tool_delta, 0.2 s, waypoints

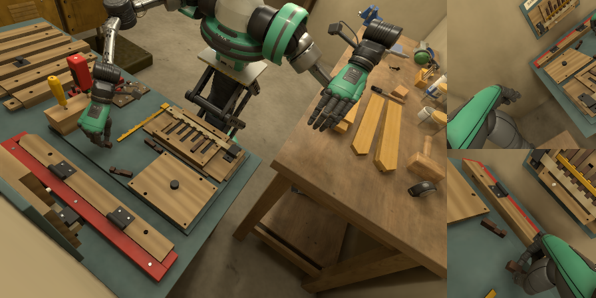R -261 654 492, 1 100 -1, -24 -1 -97, 3, tips 15 33 124, 16 58 125, 6 45 64, -10 42 56, -21 41 52. L 352 374 479, 0 100 0, 56 0 83, 96, tips 15 12 123, 21 -106 124, 4 -106 125, -13 -107 122, -28 -104 102. Base. Camera 1515, 16 77 62, 98 -21 0

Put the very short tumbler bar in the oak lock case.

R500500488500500500497t501510497i502491497m500500500r500502499l500501499 L500500500 B500500500
